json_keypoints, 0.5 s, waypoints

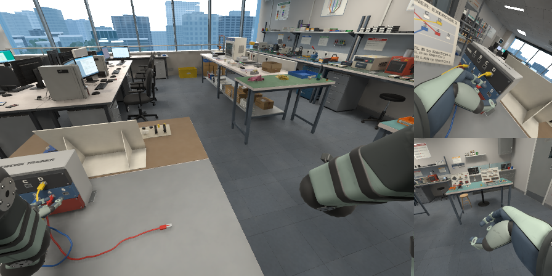R 451 -465 1126, 77 -31 -56, -38 -93 -1, 19, tips 13 17 104, 13 61 105, 5 36 62, -8 34 56. L 587 388 1069, 95 -23 -19, -22 -97 8, 19, tips 13 -17 104, 13 -61 105, 6 -36 62, -8 -33 56. Base. Camera 144 -15 1516, 84 -15 -52, -17 -99 0
{"right": {"points": [358.6, -428.5, 1193.7, 458.3, -447.1, 1126.6, 443.6, -483.3, 1126.2], "thumb": [13.0, 17.3, 104.5], "index": [12.5, 61.3, 105.1], "middle": [5.4, 36.5, 62.3], "ring": [-8.3, 34.0, 55.7]}, "left": {"points": [472.7, 415.0, 1092.3, 583.1, 368.8, 1070.6, 591.5, 406.8, 1067.5], "thumb": [12.8, -17.1, 104.3], "index": [12.5, -61.3, 105.4], "middle": [5.6, -36.3, 62.4], "ring": [-8.3, -33.4, 56.1]}, "base": [0.0, 0.0, 0.000]}

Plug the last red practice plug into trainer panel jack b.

{"right": {"points": [358.0, -429.9, 1193.5, 457.7, -448.4, 1126.3, 443.0, -484.6, 1125.9], "thumb": [12.7, 17.0, 104.3], "index": [12.2, 61.7, 104.8], "middle": [5.3, 36.8, 62.0], "ring": [-8.3, 33.8, 56.4]}, "left": {"points": [490.6, 349.3, 1072.2, 556.3, 259.5, 1023.0, 584.4, 288.2, 1024.4], "thumb": [12.6, -16.7, 104.6], "index": [12.6, -60.9, 105.4], "middle": [5.6, -36.2, 62.1], "ring": [-8.3, -33.4, 56.7]}, "base": [-0.1, 0.0, 0.000]}
